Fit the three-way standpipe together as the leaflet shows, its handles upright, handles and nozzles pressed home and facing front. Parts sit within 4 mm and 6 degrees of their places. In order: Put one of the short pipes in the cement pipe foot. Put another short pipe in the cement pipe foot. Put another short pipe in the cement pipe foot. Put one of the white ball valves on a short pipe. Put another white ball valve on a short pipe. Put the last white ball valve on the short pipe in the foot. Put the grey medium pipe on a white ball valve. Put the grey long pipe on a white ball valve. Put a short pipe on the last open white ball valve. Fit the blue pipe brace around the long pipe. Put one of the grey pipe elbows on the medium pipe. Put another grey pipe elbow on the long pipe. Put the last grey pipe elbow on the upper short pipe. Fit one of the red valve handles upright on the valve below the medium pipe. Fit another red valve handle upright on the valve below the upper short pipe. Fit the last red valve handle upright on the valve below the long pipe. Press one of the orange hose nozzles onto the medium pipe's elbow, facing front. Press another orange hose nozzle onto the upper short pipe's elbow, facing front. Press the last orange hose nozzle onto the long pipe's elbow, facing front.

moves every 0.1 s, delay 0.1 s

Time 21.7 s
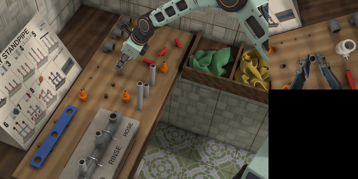C551 R493770500461590517539500592021e573648450

R500500501
hold
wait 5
R500501499
hold
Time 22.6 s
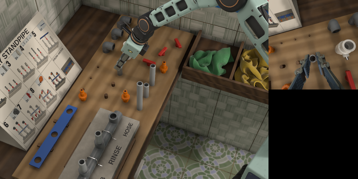C551 R493770501461590517539500592021e573648450

hold
R500488500
R499474499
R499462493
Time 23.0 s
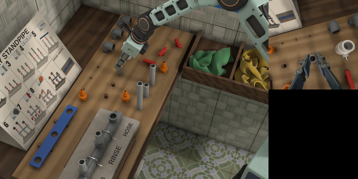C551 R493764500461590517539500592021e574645448

R498462484
R497467471
R497475459
R498481453
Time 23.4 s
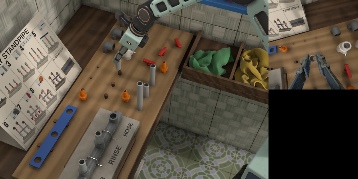C551 R492751491461590517539500592021e576636442

R498484451
R499486451500499500500
R499487451
R500488451
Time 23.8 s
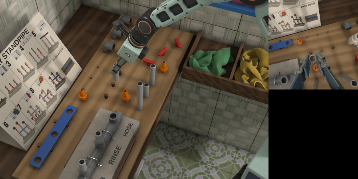C551 R491745470460590517539500592021e576624428

R499488451
R499489450
R499492452
R497500455500499500500
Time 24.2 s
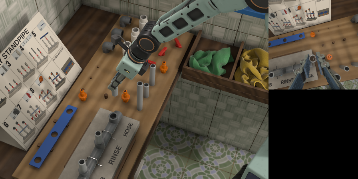C551 R490739448460590517539500592021e576617412

R496508460
R497515475
R499517490
R500512498499500500500
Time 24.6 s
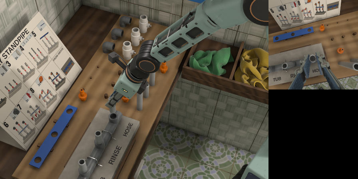C551 R488744434460590517538499593021e573615402

hold
R500500500
hold
R500501501
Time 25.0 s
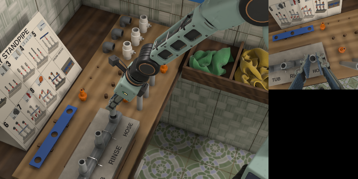C551 R488745434460590516538500593021e571617402

R500504501
R500508501499499499500
R500510501
R500509500
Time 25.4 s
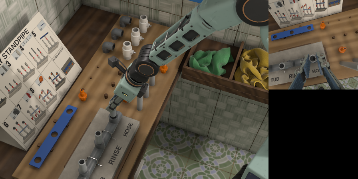C551 R488748435461591515537501593021e570618404

R500509499
R500510500
R500510500
R500510500
